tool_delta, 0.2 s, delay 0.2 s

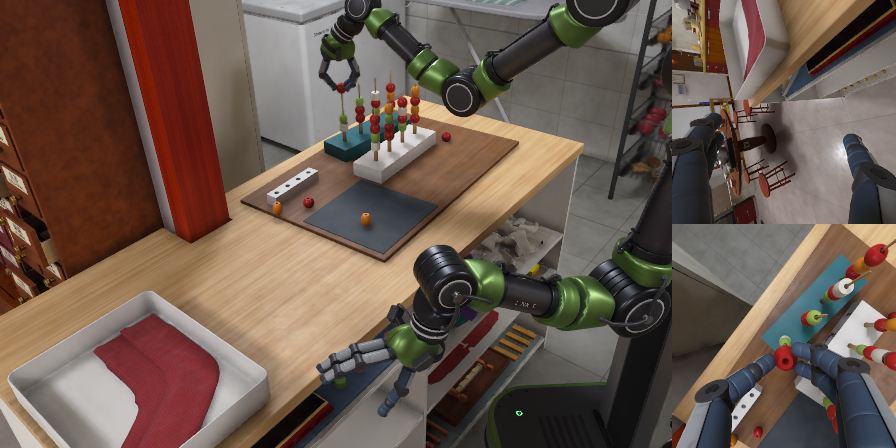R -26 638 1631, 1 98 21, 100 -2 4, 17, tips 0 -17 145, 12 16 146, -12 17 146. L -12 759 658, -78 60 -20, 58 80 15, 126, tips 0 75 145, 12 -74 147, -12 -74 147. Base. Camera 861, -3 56 83, 100 6 0

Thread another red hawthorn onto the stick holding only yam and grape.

R496500512499499500485t500507498i500494498m500493498 L501500500 B500500500
